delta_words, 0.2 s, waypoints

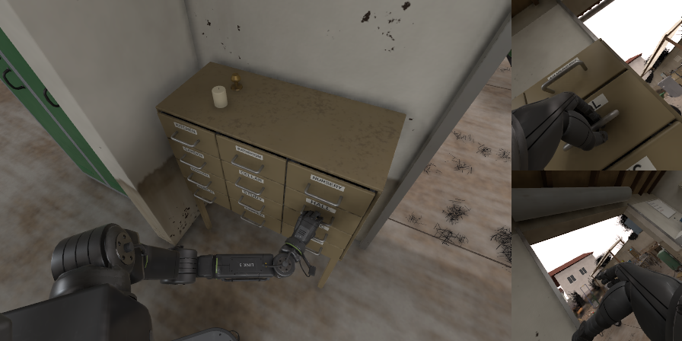R 254 310 -14, 11 -11 99, 93 -34 -14, 81, tips 13 -10 103, 18 89 104, 3 90 105, -11 90 102, -24 88 86. L 179 791 418, 55 52 65, -26 85 -46, 4, tips 13 -29 104, 18 -45 106, 4 -46 105, -11 -44 103, -23 -50 92. Camera 840, -3 78 63, 100 4 0

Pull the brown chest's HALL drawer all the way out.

R right 0 tipaway 0 L right 0 tipaway 0 close 4t500496500i500504500m500505500r500502500l500506500
